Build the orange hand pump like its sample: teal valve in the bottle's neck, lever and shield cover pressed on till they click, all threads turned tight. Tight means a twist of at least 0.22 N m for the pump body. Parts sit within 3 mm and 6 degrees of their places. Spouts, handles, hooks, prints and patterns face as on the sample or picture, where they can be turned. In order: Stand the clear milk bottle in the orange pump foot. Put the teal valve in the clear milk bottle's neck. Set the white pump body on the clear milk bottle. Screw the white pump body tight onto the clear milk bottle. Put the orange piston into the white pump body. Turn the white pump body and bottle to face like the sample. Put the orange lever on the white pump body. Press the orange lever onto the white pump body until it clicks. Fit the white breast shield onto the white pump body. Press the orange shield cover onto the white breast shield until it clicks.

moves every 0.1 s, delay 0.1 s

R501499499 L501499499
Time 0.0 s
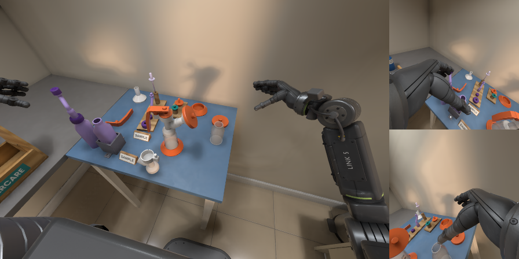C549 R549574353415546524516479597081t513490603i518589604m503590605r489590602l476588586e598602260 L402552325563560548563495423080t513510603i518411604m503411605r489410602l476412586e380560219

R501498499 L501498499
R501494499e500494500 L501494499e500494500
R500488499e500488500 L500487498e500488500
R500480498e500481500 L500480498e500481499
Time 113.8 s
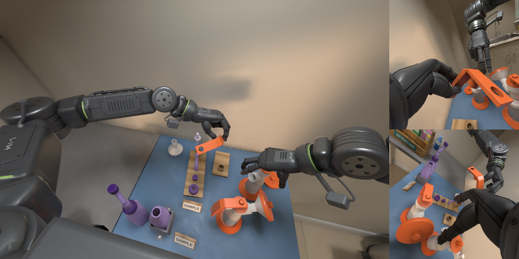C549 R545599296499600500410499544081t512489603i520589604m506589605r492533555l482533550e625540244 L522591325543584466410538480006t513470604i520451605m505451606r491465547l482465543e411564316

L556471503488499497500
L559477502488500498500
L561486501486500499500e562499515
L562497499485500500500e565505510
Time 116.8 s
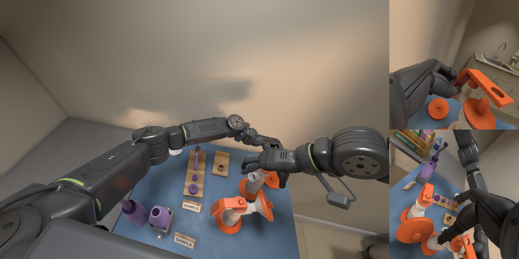C549 R545599296498600500410499544081t512489603i520589604m506589605r492533555l482533550e624540244 L573619319537548420408510463006t513470604i520451605m506451605r491464547l482465543e468588315

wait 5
L500503498500501499500
L500507498499502499500
L500509498
L500510498
L499510498
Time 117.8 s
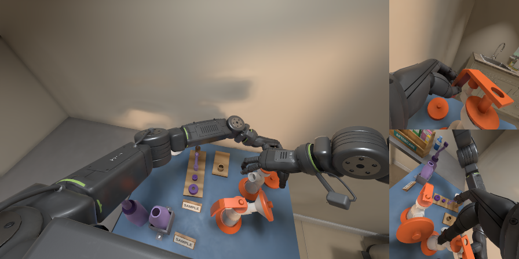C549 R545599296498600500410499544081t512489603i520589604m506589605r492533555l482533550e624540244 L573621318536547419407510464006t513470604i520451605m506451605r491464547l482465543e470590314

L499509499
L498506499
hold
hold
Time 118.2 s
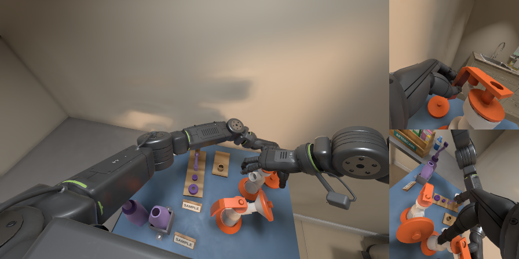C549 R545599296498600500410499544081t512489603i520589604m506589605r492533555l482533550e624540244 L573624318536546419407510465006t513470605i520451605m505452605r491464547l482465543e472591312

hold
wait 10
Lt499493498i499505498m500503498
Lt500498499i500502499m500501499
Lt500501500i500499500m500499500
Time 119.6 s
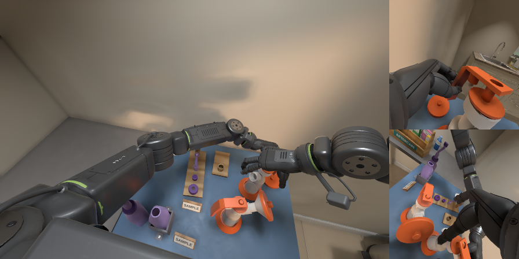C549 R545599296498600500410499544081t512489603i520589604m506589605r492533555l482533550e624540244 L573625318536547419407510464006t514470605i520451605m506452605r491464547l482465543e472591312

Lt500501500i500499500m500499500
Lt500502500i500498500m500498500
Lt500502500i500497500m500497500
Lt500504500i500496500m500496500
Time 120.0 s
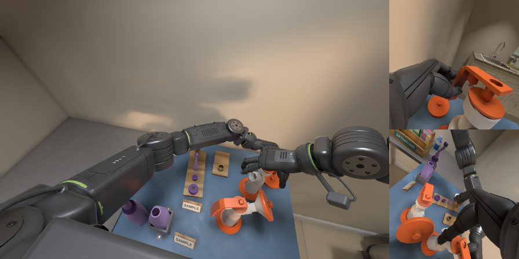C549 R545599296498600500410499544081t512489603i520589604m506589605r492533555l482533550e624540244 L573625318536547419407510464010t514472605i520449605m506451605r491464547l482465543e472591312

Lt500503500i500497500
hold
hold
R499500500t500507501i500495501m500497500 L498498500t500501500i500499500m500498500r500501501l500500501
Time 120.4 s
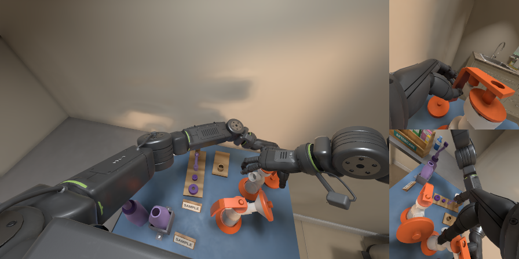C549 R545599296498600500410499544081t512489603i520589604m506589605r492533555l482533550e624540244 L573625318536547419407510464017t514476605i520445605m506447605r491464547l482465543e472591312

R505500504500502499500t500510501i500492501m500495500 L496495506r500501504l501502502
R512499509500504499500m500495500 L493491512t499501500r500501503l500502504
R521499515501507499500t500506500i500494500m500495500 L491489517r500502503l500501503e501489506
R529499520501510499500t500506500i500495500m500495500 L490488518r500501504l500500502
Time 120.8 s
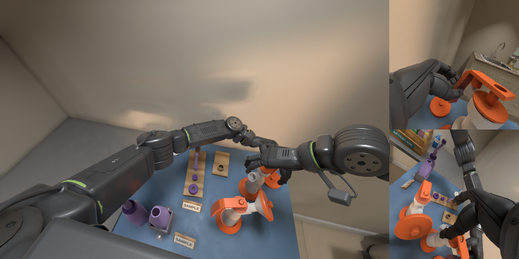C549 R548599298499600500411499546072t513498604i520582605m506584605r492533555l482533550e625540243 L572623321536547419407510464020t513477605i520445605m506445605r491465550l482467546e472590313

R536500526501512499500t500507500i500495500m500495500 L493491512r500501504l501500501
R539501530500513500500t500507500i500495500m500495500 L495495506r500499503l501500501
R536506530500513501500t500507500i500495500m500495500 Lr500500502l500500501
R530512526500512502500t500506500i500495500m500495500 Ll500500501
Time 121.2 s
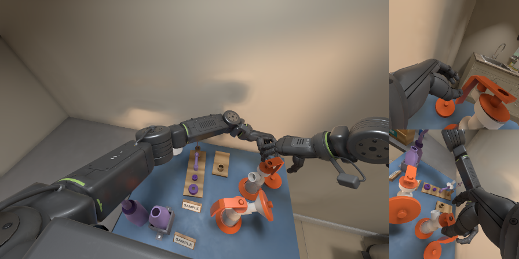C549 R560599308499600500419499558058t513506604i520575605m506578605r492533555l482533550e626542239 L570621325536547419407510464020t513477605i520445605m506445605r492466554l482467547e471588314

R519517518500508501500t500505500i500495500m500495500 Ll500500501
R509517509500505500500t500505500i500495500m500495500e499502506 Ll500500501
R502512503i500495500m500495500e500499504 Ll500500501
Rt500504500i500495500m500495500 Ll500500501
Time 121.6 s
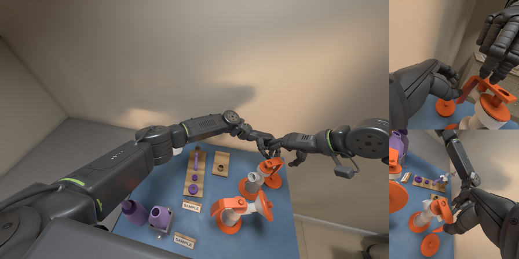C549 R567605314497600500425498566046t512512604i520569605m506572605r492533555l482533550e626544239 L570621325536547419407510464020t513477605i520445605m506445605r492466555l482467549e471587314

Rt500503500i500495500m500495500
Rt500503500i500495500m500495500 Ll501500501
Rt500503500i500495500m500495500
Rt500503500i500495500m500495500 L499499499
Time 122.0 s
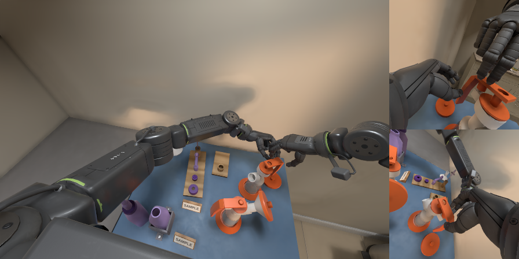C549 R567607314498600500425498566037t512515604i520563605m506566605r492533555l482533550e626544240 L570621325536547419407510465020t513477605i520445605m506445605r492466555l482467550e471588314

Rt500503500i500495500m500495500
Rt500503500i500495500m500495500
Rt500503500i500495500m500495500
Rt500503500i500495500m500495500
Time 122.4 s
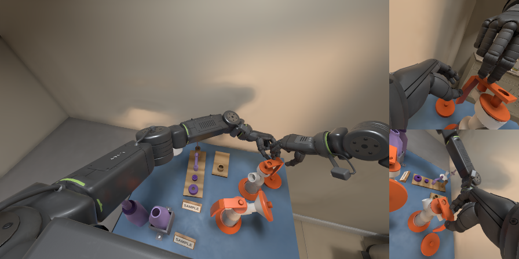C549 R567607314498600500425498566029t512518604i520558605m505561605r492533555l482533550e626544240 L570621325536547419407510464020t513477605i520445605m506445605r492466555l482467550e471588314

Rt500503500i500495500m500495500
Rt500504500i500495500m500495500
Rt500504500i500495500m500495500
Rt500504500i500495500m500495500
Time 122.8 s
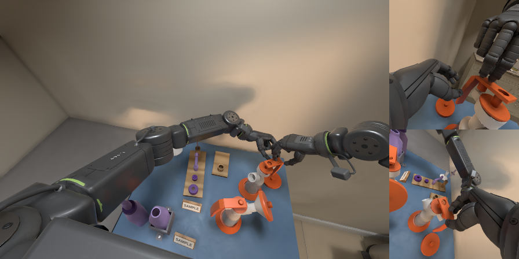C549 R567607314498600500425498566018t513522604i520551605m505554605r492533555l482533550e626544240 L570621325536547419407510464020t513477605i520445605m506445605r492466555l482467550e471588314

Rt500504500i500496500m500495500
Rt500504500m500495500
Rt500504500m500496500
Rt500504500
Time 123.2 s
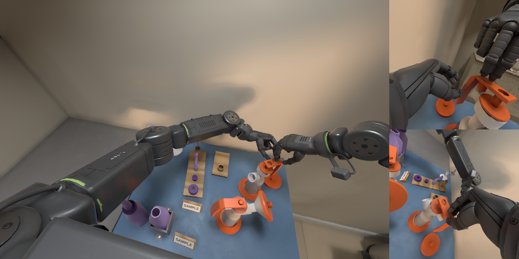C549 R567607314498600500425498566009t513526604i520547605m505549605r492533555l482533550e626544240 L570621325536547419407510464020t513477605i520445605m506445605r492466555l482467550e471588314

Rt500504500
R498500499t500504499i499497499m500497499
R497502499t500502500i499500500m499500500
R496503499i500501500m500501500
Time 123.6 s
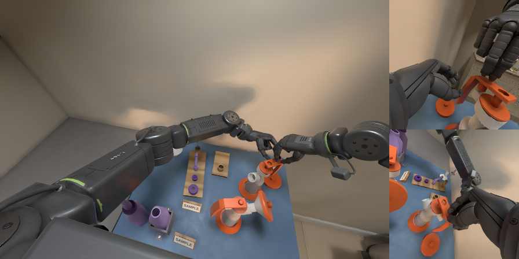C549 R567607314498600500425498566001t513532604i520545605m505546605r492533555l482533550e626544240 L570621325536547419407510464020t513477605i520445605m506445605r492466555l482467550e471588314

R496504499i501501500m500501500
R496504498
R496505498
R496505499500499500500i500502501
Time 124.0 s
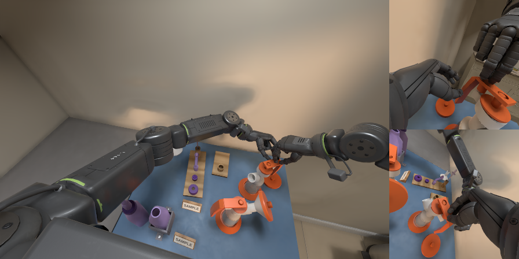C549 R566608314498600500425498566002t513532604i520545605m505547605r492533555l482533550e626545241 L570621325536547419407510464020t513477605i520445605m506445605r492466555l482467550e471588314

hold
hold
R499502499500500500500
Rt500501500i501505502
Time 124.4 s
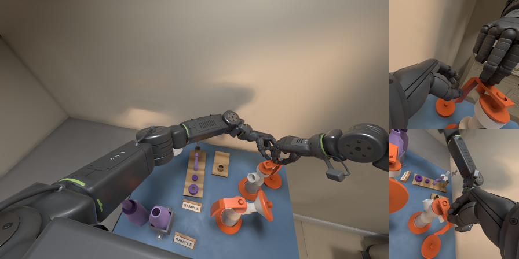C549 R566609314497600500425498566001t512531604i519544604m505546605r492533555l482533550e626545241 L570621326536547419407510464020t513477605i520445605m506445605r492466555l482467550e471588314

hold
R498503498i501506502
R498505498i501505501
R498507499
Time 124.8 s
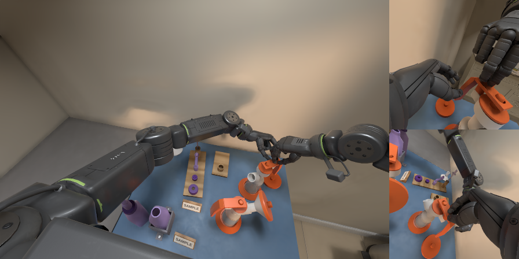C549 R566609314497600500425498566001t512533604i519546605m505546605r492533555l482533550e626545241 L570621326536547419407510464020t513477605i520445605m506445605r492466555l482467550e471588314

R499508499
R499508499i502505502m500501501
R499508499
R498509500
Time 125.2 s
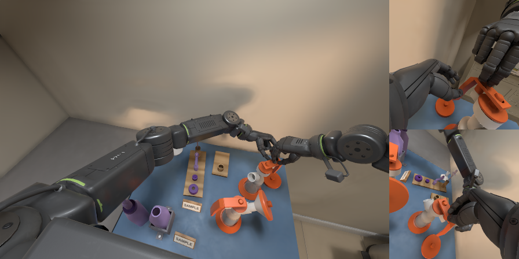C549 R566609314497600501425497566001t512532604i519545605m505546604r492533555l482533550e626545242 L570621326536547419407510464020t513477605i520445605m506445605r492466555l482467550e472588315

Ri502506502m500502502
Rt501500500i502507502
hold
Ri502507502m500503502
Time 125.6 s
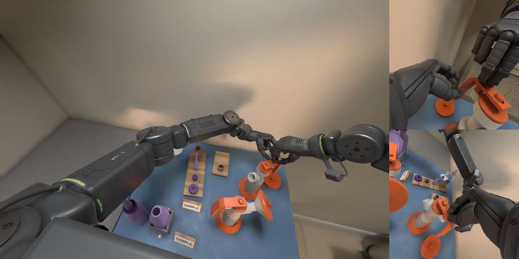C549 R566609315497600501425497566001t512532604i520545605m505545605r492533555l482533550e626545242 L570621326536547419407510464020t513477605i520445605m506445605r492466555l482467550e472588315

hold
R499506498t502496501i501512502m500507502 L497498500
R500496498t502490501i501519501m500514502 L492492501501498500500
R500483498t502488500i502520500m500516501 L486484502501496501500
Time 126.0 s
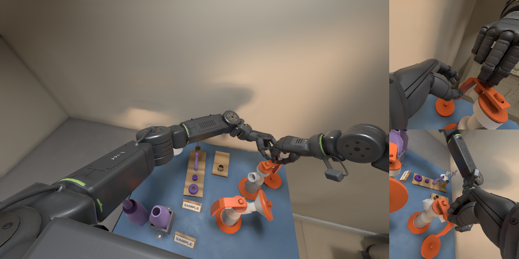C549 R566609315498600501425498566001t512532604i520546605m505546605r492533555l482533550e626545242 L570621326536547419407510464020t513477605i520445605m506445605r492466555l482467550e472588315

R499466499t501489500i501517500m501514501 L477475502502494501500
R498452499t499497499i499500499m500503499 L469466501503493502500
R498451498t499501500i499493500m500496499 L462459499503492502500
R498459498i499491500 L459453500503490502500e441465516
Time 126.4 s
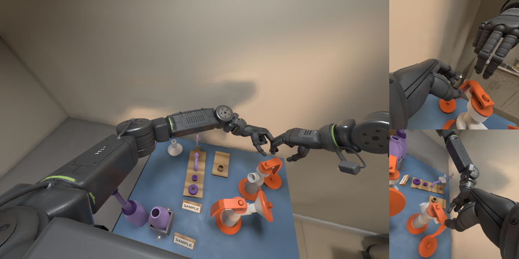C549 R566597314497600500425498566029t513521604i521563605m505561606r492533555l482533550e626543238 L562612326541550424410510458020t513477605i520445605m506445605r492466555l482467550e458585319

R499476498m500496500 L459451500503489502500
L461449501504489503500
Ri500499500 L464446500504489503500
R499499500 L468443498504489503500
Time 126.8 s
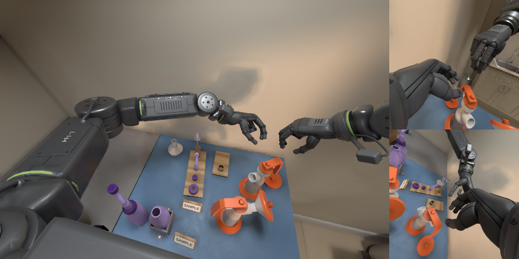C549 R566589314497600500425498566021t513523605i520556605m505556605r492533555l482533550e626541237 L549595328549555433416509446020t513477605i520445605m506445605r492466555l482467550e438571324

R499499499e499499503 L474440495504489503500e469434497
Re499496502 L482438492503490503500e479430494
L494438488503491503500
L506441483502494502500
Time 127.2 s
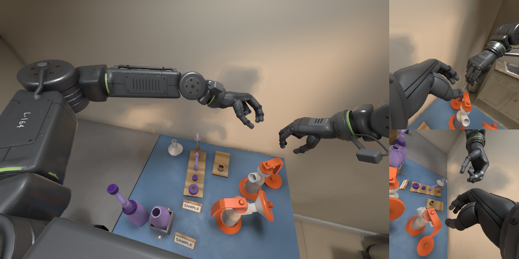C549 R566589314497600500425498566021t513523605i520556605m505556605r492533555l482533550e626541237 L541574326556560443424509435020t513477605i520445605m506445605r492466555l482467550e426548323

L520447477
L529455471499502500500
L535464464498506498500
L536471459496511497500e535493505
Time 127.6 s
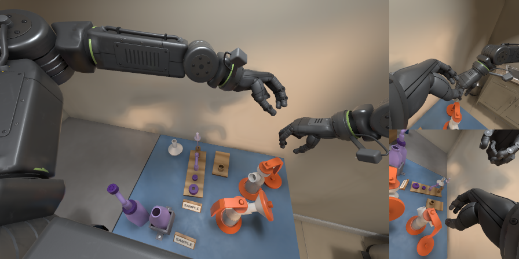C549 R566589314497600500425498566021t513523605i520556605m505556605r492533555l482533550e626540238 L548556319556561444426508434020t513477605i520445605m506445605r492466555l482467550e429527321

L533478454495515495500e535509509
L527483452494518495500e533524512
L517487453493518494500
L509490457493518494500
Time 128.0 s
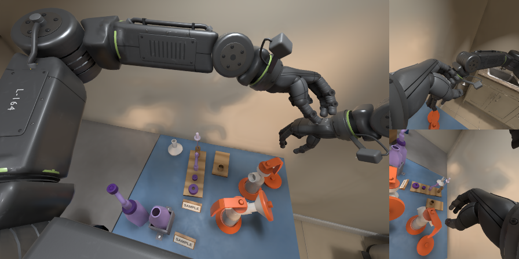C549 R566589314497600500425498566021t513523605i520556605m505556605r492533555l482533550e626540238 L558549305549556433417509445020t513477605i520445605m506445605r492466555l482467550e441527323

L504493464494516495500
L501495472495513496500
L500497483
L499498491
